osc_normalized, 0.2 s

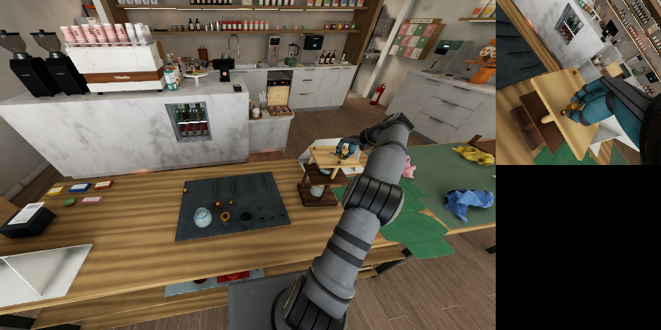R 505 -330 1142, 1 0 -100, 98 20 1, 12, tips 13 28 104, 20 53 105, 5 52 105. Base. Head -9 41. Camera 23 145 1571, 74 -11 -66, -15 -99 0

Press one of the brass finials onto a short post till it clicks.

[-0.005, -0.003, -0.015, 0.007, -0.001, -0.007, 1.00, 0.000, 0.000, 0.000, 0.000, 0.000, 0.000, 0.000, 0.000, 0.000, 0.000, 0.000, 0.000, 0.000, 0.000]
